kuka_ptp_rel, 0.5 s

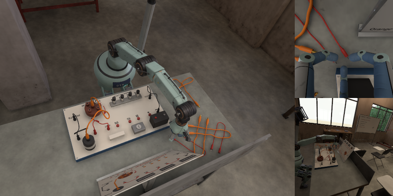R joints -7 52 30 -1 86 127, 663 76 50, 1 0 -100, -51 -86 -1, 29, tips 0 -23 133, 19 11 133, -20 11 132. Torso joints 128. Base. Camera 1020 -379 1047, -52 33 -79, 43 90 10

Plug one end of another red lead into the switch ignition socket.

PTP_REL {A1 -0.63, A2 1.06, A3 5.33, A4 -0.11, A5 -6.28, A6 -0.28}
GRIP(29.6)
